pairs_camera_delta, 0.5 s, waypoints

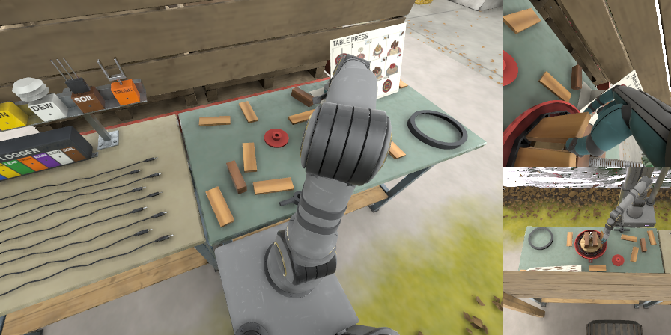R 264 -205 678, 28 53 80, -5 -83 56, 29, tips 13 11 104, 13 66 105, 5 38 53. Base. Camera 638, 0 -57 -82

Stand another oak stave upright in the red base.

position x=-1 y=+2 z=+3 rotation rx=+0.0 ry=+2.5 rz=-1.7 grip=+2 thumb thumb_x=+0 thumb_y=-1 thumb_z=+0 index index_x=+0 index_y=+1 index_z=+0 middle middle_x=+0 middle_y=+0 middle_z=+1 | base forward=+0 left=+0 turn_left=+0.0
